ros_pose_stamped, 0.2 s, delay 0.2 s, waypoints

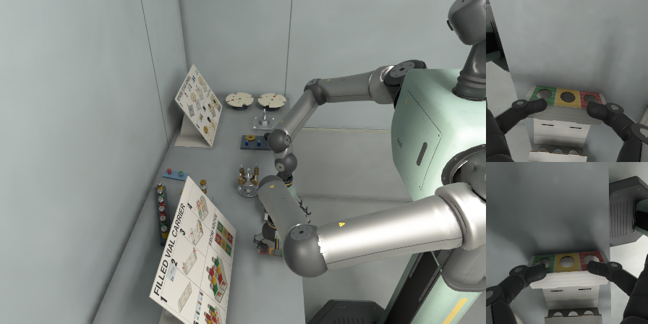R 411 -199 886, 2 9 -100, -98 18 -1, 48, tips 0 -34 128, 23 102 130, 0 32 131, -23 102 130. L 437 -38 888, -1 -9 -100, 99 -10 0, 48, tips 0 33 129, 23 -102 129, 0 -32 132, -23 -102 129. Base. Camera 504 658 1808, 4 -79 -62, -100 -4 -1
right_pose: {position: {x: 0.4112, y: -0.1991, z: 0.8856}, orientation: {x: -0.642, y: 0.766, z: 0.026, w: 0.036}}
right_gripper: {position: 0.0483}
right_thumb: {thumb_x: 0.0000, thumb_y: -0.0339, thumb_z: 0.1285}
right_index: {index_x: 0.0230, index_y: 0.1021, index_z: 0.1296}
right_middle: {middle_x: 0.0000, middle_y: 0.0321, middle_z: 0.1310}
right_ring: {ring_x: -0.0230, ring_y: 0.1021, ring_z: 0.1296}
left_pose: {position: {x: 0.4367, y: -0.0377, z: 0.8882}, orientation: {x: 0.742, y: 0.669, z: -0.034, w: 0.028}}
left_gripper: {position: 0.0479}
left_thumb: {thumb_x: 0.0000, thumb_y: 0.0333, thumb_z: 0.1288}
left_index: {index_x: 0.0230, index_y: -0.1022, index_z: 0.1293}
left_middle: {middle_x: 0.0000, middle_y: -0.0323, middle_z: 0.1315}
left_ring: {ring_x: -0.0230, ring_y: -0.1022, ring_z: 0.1293}
base: {forward: 0.0000, left: 0.0000, turn_left: 0.000}

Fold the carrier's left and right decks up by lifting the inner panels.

right_pose: {position: {x: 0.4096, y: -0.2118, z: 0.8861}, orientation: {x: -0.641, y: 0.766, z: 0.024, w: 0.038}}
right_gripper: {position: 0.0490}
right_thumb: {thumb_x: 0.0000, thumb_y: -0.0332, thumb_z: 0.1288}
right_index: {index_x: 0.0230, index_y: 0.1020, index_z: 0.1296}
right_middle: {middle_x: 0.0000, middle_y: 0.0325, middle_z: 0.1317}
right_ring: {ring_x: -0.0230, ring_y: 0.1020, ring_z: 0.1296}
left_pose: {position: {x: 0.4384, y: -0.0236, z: 0.8882}, orientation: {x: 0.742, y: 0.669, z: -0.033, w: 0.028}}
left_gripper: {position: 0.0478}
left_thumb: {thumb_x: 0.0000, thumb_y: 0.0332, thumb_z: 0.1289}
left_index: {index_x: 0.0230, index_y: -0.1025, index_z: 0.1290}
left_middle: {middle_x: 0.0000, middle_y: -0.0330, middle_z: 0.1324}
left_ring: {ring_x: -0.0230, ring_y: -0.1025, ring_z: 0.1290}
